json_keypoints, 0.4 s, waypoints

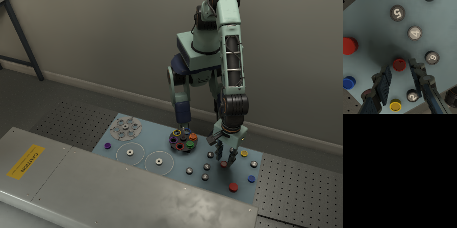R 594 -141 46, 0 0 -100, -84 -54 0, 35. Camera 1124 -484 941, -66 18 -73, 29 96 -2
{"arm": {"points": [593.8, -141.2, 166.2, 617.3, -126.8, 46.3, 571.3, -156.1, 46.2]}}

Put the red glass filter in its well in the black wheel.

{"arm": {"points": [594.4, -141.6, 147.5, 618.2, -127.2, 27.7, 572.1, -156.6, 27.4]}}
